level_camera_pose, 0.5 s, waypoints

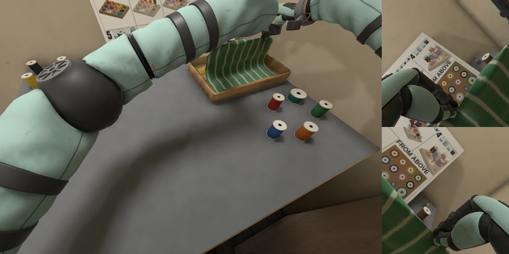R 240 199 522, -12 92 37, -31 -39 87, 0, tips 12 32 105, 18 40 105, 3 42 106. L 81 195 457, -7 92 38, 16 39 -91, 0, tips 12 -34 105, 18 -41 105, 3 -40 106. Base. Head 0 28. Camera 314, 0 80 60, 100 0 0
R560550380488592537469461587000t500500500i500500500m500500500 L520549364493592538516539409000t500500500i500500500m500500500 B500500500 E500500

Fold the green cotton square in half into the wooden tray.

R562537375487591539469459586000t506541474i496474484m502485491 L522536359493591540516540410000t507460475i495526484m501515491
